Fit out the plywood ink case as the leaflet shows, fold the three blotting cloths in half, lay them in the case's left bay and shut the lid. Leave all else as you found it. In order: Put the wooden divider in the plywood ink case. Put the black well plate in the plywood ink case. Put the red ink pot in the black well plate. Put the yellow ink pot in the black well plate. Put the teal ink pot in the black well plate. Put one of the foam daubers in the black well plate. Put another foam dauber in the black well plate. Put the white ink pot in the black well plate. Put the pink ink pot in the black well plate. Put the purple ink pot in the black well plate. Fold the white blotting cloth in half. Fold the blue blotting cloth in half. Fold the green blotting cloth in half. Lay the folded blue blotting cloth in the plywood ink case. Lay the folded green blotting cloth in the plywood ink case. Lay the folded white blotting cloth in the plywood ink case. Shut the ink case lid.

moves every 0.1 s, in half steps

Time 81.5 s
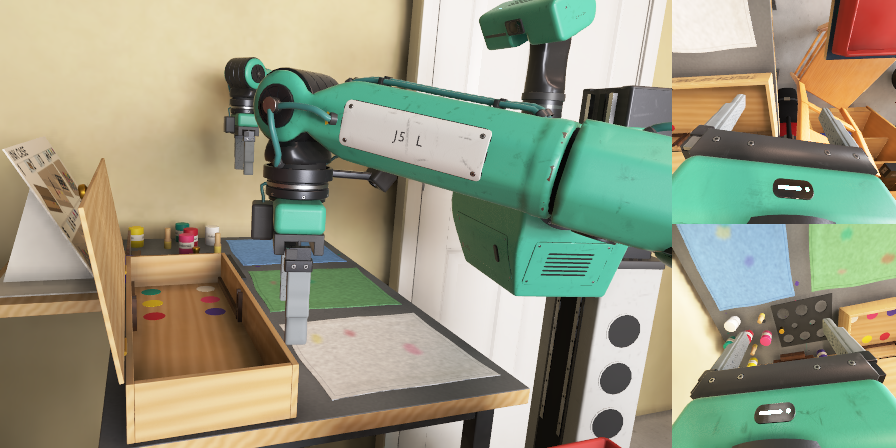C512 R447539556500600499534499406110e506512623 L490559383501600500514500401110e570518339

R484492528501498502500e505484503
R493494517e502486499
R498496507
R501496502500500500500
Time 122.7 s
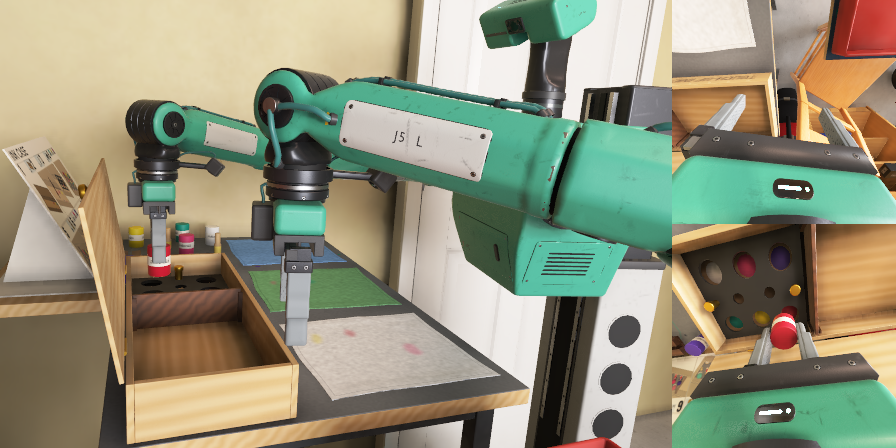C512 R429568459500600501536500407035e484526533 L490559382501600500514500401110e570517339

R496544489
R500538500
R503528503
R503512503
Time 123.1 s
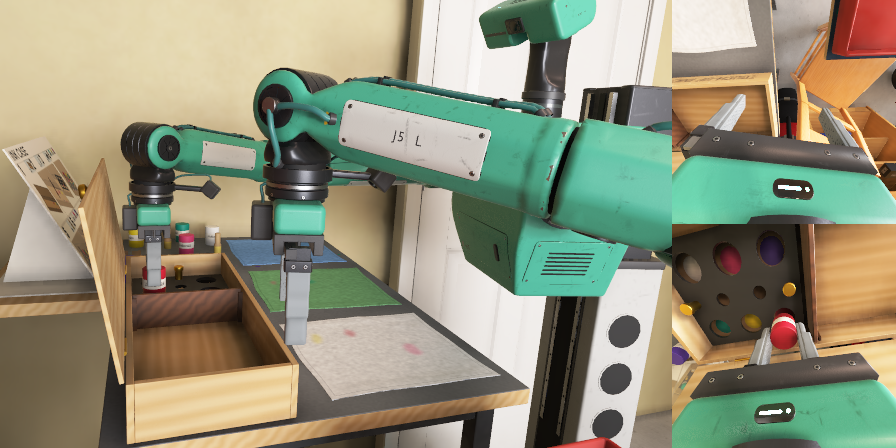C512 R428576457500600500536500407035e485530531 L490559383501600500514500401110e570517339

hold
hold
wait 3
R504498505
hold
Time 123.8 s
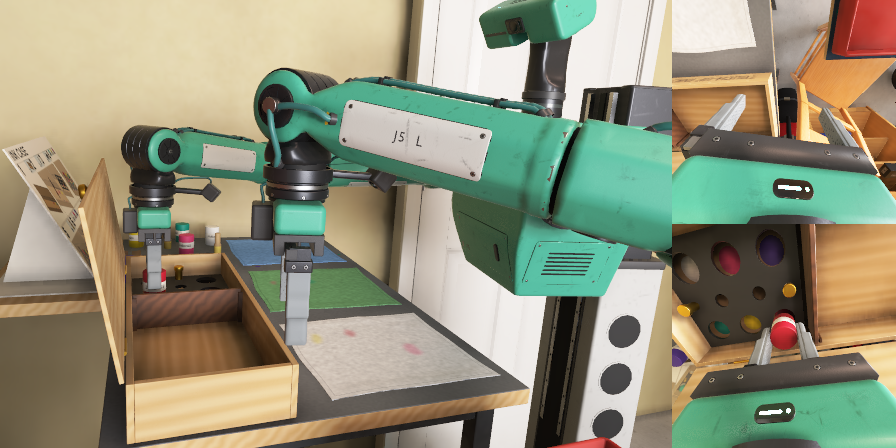C512 R429576457500600500536500407035e485531532 L490559382501600500514500401110e570517339

hold
hold
R503498501500502500500
R503502501
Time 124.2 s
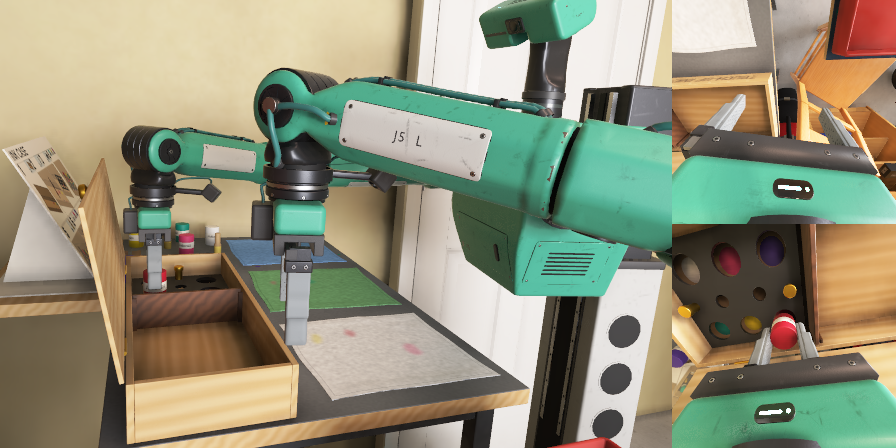C512 R429577457500600500535500406035e485531532 L490559383501600500514500401110e570517339

R502506499
R502508499
R503508501
R503508503e503502495
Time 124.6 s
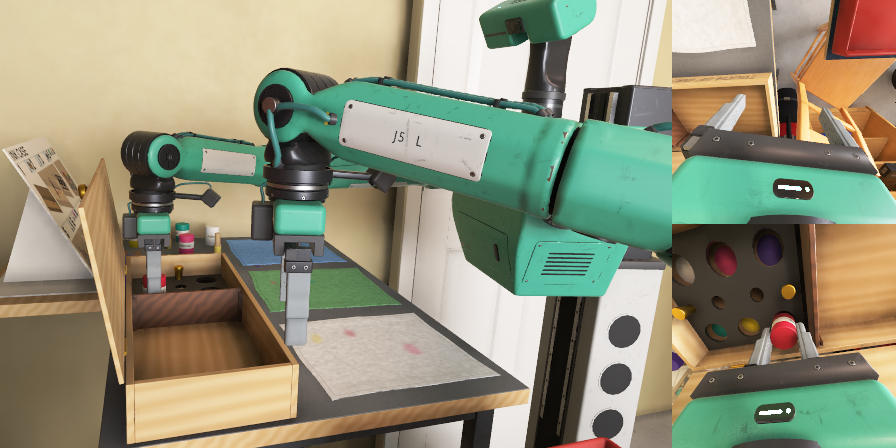C512 R429579457500600500535500406035e485532531 L490559382501600500514500401110e570517339

R503510503e503502495
R503508503e503504495
R503510501e504506492
R503508501e504506492
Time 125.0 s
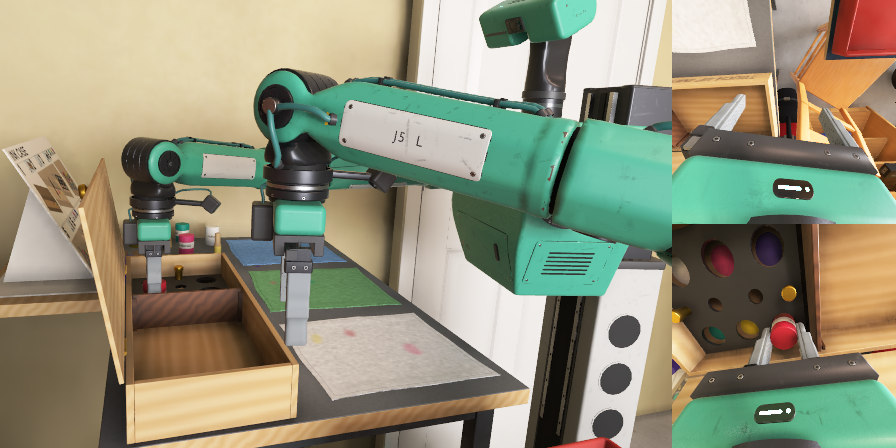C512 R429581457500600500535500406035e485533532 L490559382501600500514500401110e570517339

R503510503e502504493
R503510503
R501508504
R503508501
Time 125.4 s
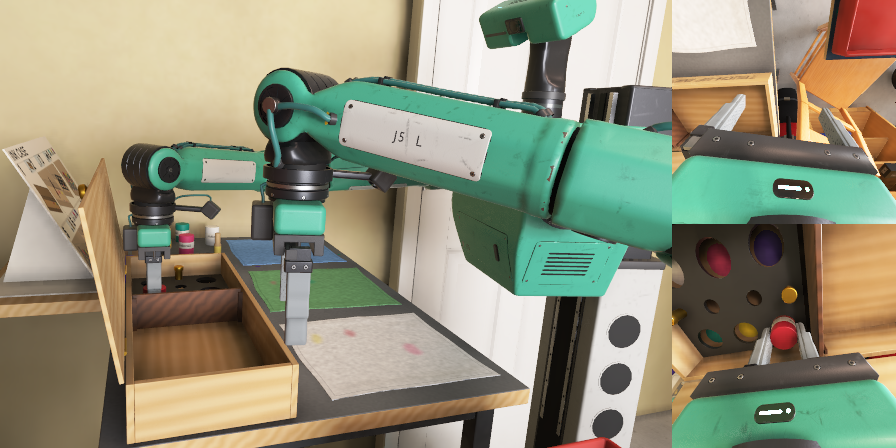C512 R429584457500600500535500406035e485534532 L490559383501600500514500401110e570517339

R503508503
R503498503
hold
hold
